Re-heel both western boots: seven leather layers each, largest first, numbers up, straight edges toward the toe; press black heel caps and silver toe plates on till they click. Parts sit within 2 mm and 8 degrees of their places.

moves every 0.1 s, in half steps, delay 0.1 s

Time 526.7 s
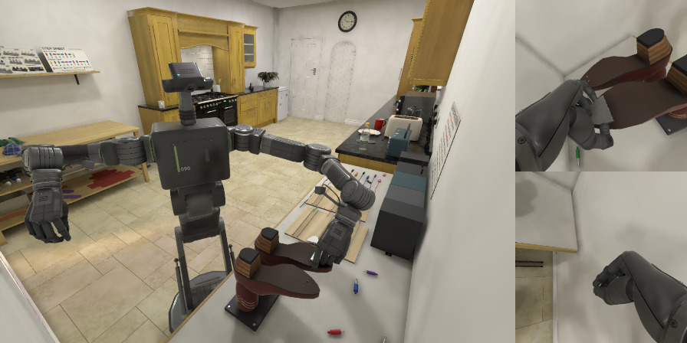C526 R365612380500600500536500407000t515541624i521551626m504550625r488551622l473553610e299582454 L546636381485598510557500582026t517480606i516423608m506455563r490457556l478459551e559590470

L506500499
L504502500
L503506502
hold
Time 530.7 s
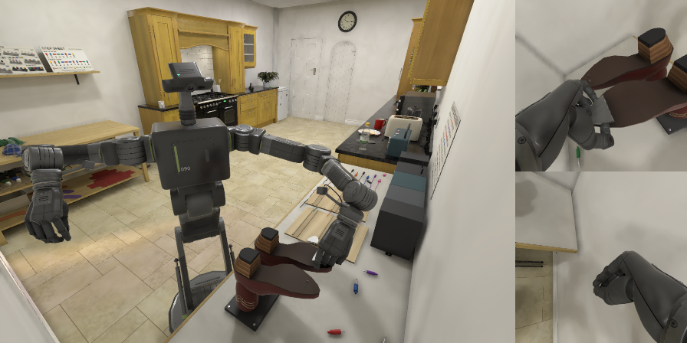C526 R365612380500600500536500407000t515541624i521551626m504550625r488551622l473553610e299582454 L547636381484598511557500582026t518480606i516423608m506455563r490457556l478459551e559590469

L496504502
L496502500
hold
hold
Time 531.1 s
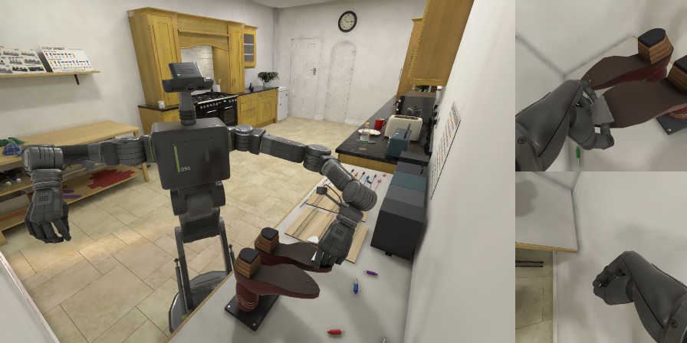C526 R365612380500600500536500407000t515541624i521551626m504550625r488551622l473553610e299582454 L547636381484598511557500582026t518480606i516423608m506455563r490457556l478459551e559590469

L496498500
L495500497
L497500498
L499498502
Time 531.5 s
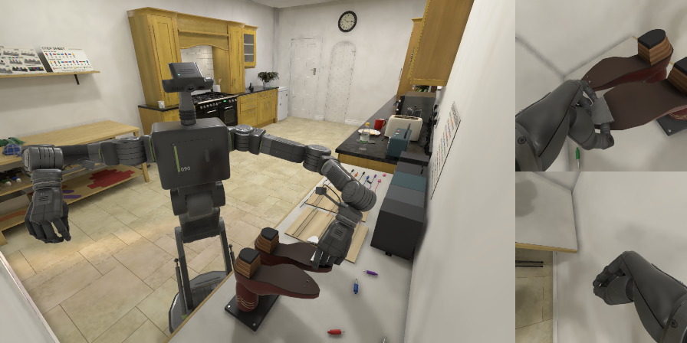C526 R365612380500600500536500407000t515541624i521551626m504550625r488551622l473553610e299582454 L546636380484598511557500582026t518480606i516423608m506455563r490457556l478459551e559590469

L499498502
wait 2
Lt499493498i501508498
L500496500t500501500i500501500
Lt499501500i500499500
L502494501t500502500i500499500
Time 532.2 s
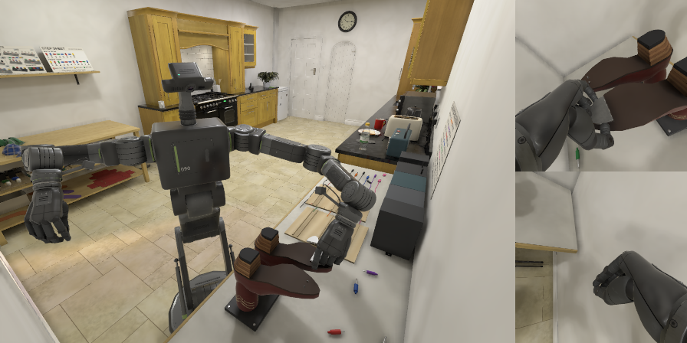C526 R365612380500600500536500407000t515541624i521551626m504550625r488551622l473553610e299582454 L546635380484598511557500582027t518480606i516422608m506455563r490457556l478459551e559590469

L502482501t499502501i500499501
L502470501t500503502i499498503
L499476502t499504504i499496505
Li499498503m500501502r500501502l500500502
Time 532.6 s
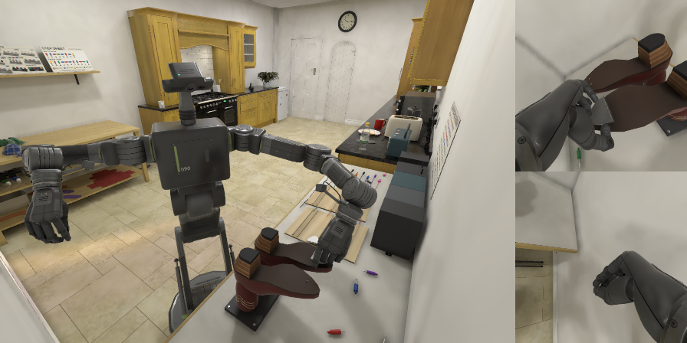C526 R365612380500600500536500407000t515541624i521551626m504550625r488551622l473553610e299582454 L546632380484598511557500582031t517483607i515420610m506455563r490457556l478459551e559589469

Lt499503503i500500501m500501506r500502504
L502500501m500502507r500503505l501502505
Lt499501500m500501507r500501506l500501503
L500488500498500499500t499501500m500500506l501503504
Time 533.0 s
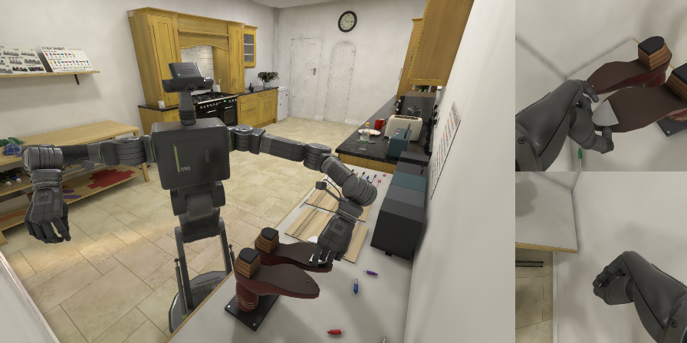C526 R365612380500600500536500407000t515541624i521551626m504550625r488551622l473553610e299582454 L546631380484598511557500582035t516487611i515418613m506456568r490459559l478459554e559589469

L499470502r500499503l501501503
L498458503495502492500r500500502
L493454503489504484500r500500502
L493466503485504479500m500500501l500500501
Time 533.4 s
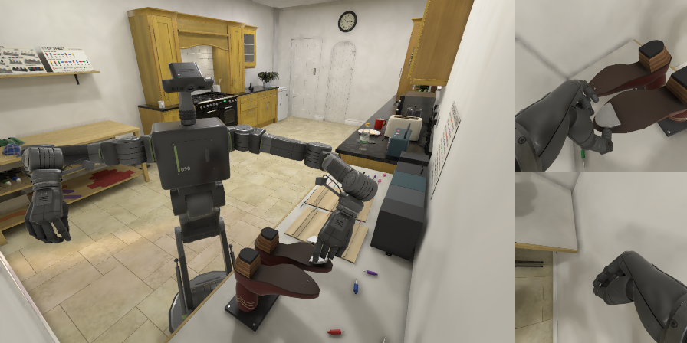C526 R365612380500600500536500407000t515541624i521551626m504550625r488551622l473553610e299582454 L545626380487599510558500582036t515488611i515418613m506456574r490459564l479461558e560587470

L495486504488504481500r500501501l500500501
L496502502492502486500
hold
hold
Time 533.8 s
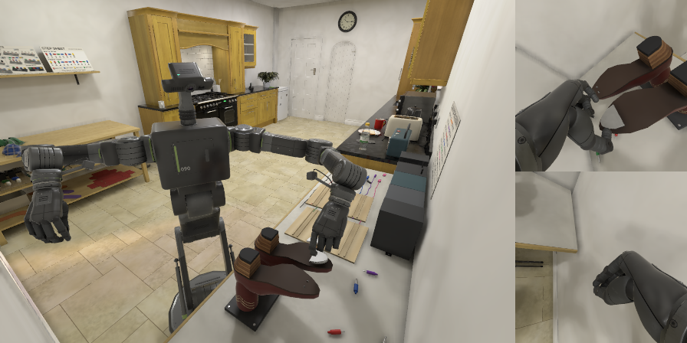C526 R365612381500600500536500407000t515541624i521551626m504550625r488551622l473553610e299582454 L545623380500600501560499580036t515488611i515418613m506456574r490460566l479461559e561585473

hold
L502520501499496502500
L499540502498490503500
L501546503e504512517
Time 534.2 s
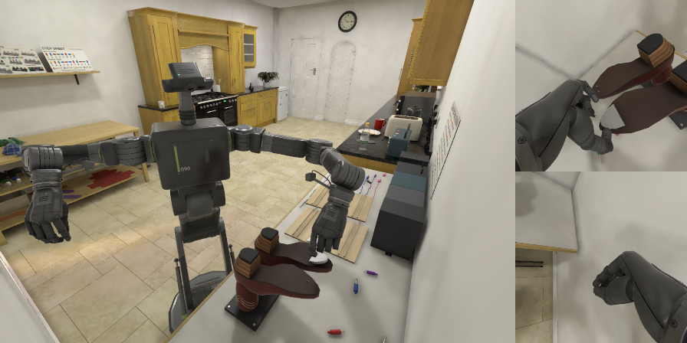C526 R365612380500600500536500407000t515541624i521551626m504550625r488551622l473553610e299582454 L545624380501600501558499581036t515488611i515418613m506456574r490460566l479461559e561586474

L501542503499494502500
L502532501
L500524500
L500512500
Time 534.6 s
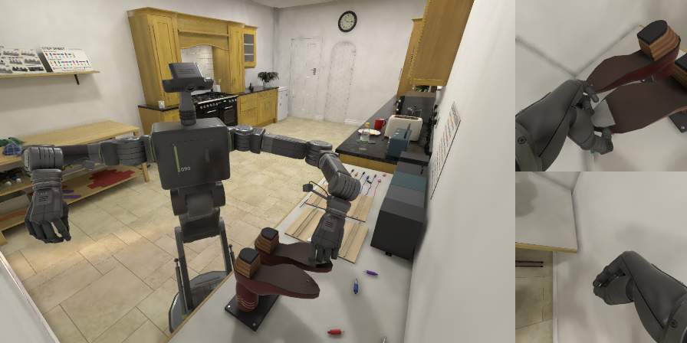C526 R365612380500600500536500407000t515541624i521551626m504550625r488551622l473553610e299582454 L545634381499600500554500584036t515488611i515418613m506456574r490460566l479461559e562588476

hold
Lt500500501
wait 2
Lt501494496i501506495
Lt502490495i502511495
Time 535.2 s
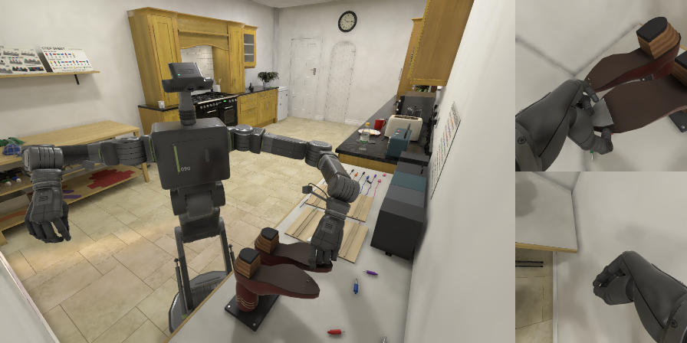C526 R365612381500600500536500407000t515541624i521551626m504550625r488551622l473553610e299582454 L545634381500600500554500584036t515488611i515418612m506456574r490460566l479461559e562589476

Lt500497500i500504500m500500499
Lt500497502i501507501m500500497r500500498l500499498
Lt500494502i501509500r500500497l501500497
Lm500500497l501500497
